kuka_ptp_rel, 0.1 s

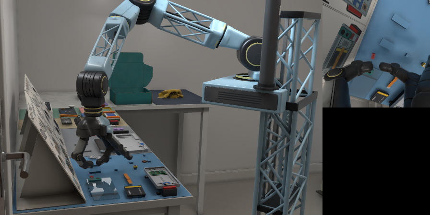R joints -28 67 53 96 -65 55 -146, 371 617 845, -1 -3 -100, -28 -96 3, 13, tips 0 -19 157, 30 125 157, 0 17 160, -30 124 158. Torso joints 571. Base. Camera -504 1652 1336, 50 -84 -21, -85 -52 3

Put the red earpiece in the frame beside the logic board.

PTP_REL {A1 -0.16, A2 0.37, A3 -0.20, A4 -0.44, A5 0.00, A6 0.12, A7 -0.36}
GRIP(12.1)
